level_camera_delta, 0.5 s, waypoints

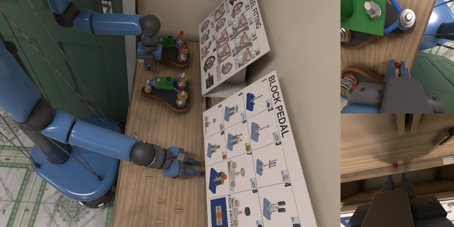R 179 803 267, 87 50 -3, 3 0 100, 25. L -9 785 713, 1 100 0, -100 1 4, 14. Base. Camera 865, 9 85 52, 99 -11 0

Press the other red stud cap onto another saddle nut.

R501501500500500500500 L617431440500500500494 B500500500
